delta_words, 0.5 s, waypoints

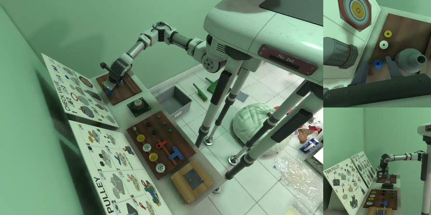R -304 703 655, -47 86 19, 39 1 92, 47. Base. Camera 744, -1 80 60, 100 1 0

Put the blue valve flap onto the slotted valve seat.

R left 3 down 18 tipaway 0 close 8
